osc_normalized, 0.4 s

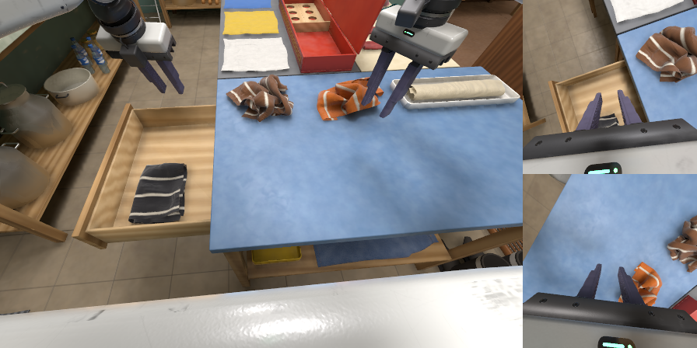R 514 -298 936, 0 0 -100, 86 51 0, 40. L 660 185 911, 33 -8 -94, -20 -98 2, 38. Base. Head -5 56. Camera 141 -6 1248, 56 -5 -83, -9 -100 0

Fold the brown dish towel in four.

[0.000, 0.000, 0.000, 0.000, 0.000, 0.000, 0.38, 0.267, -0.389, -0.037, -0.018, -0.134, -0.042, 0.46, 0.000, 0.000, 0.000, 0.000, 0.000]
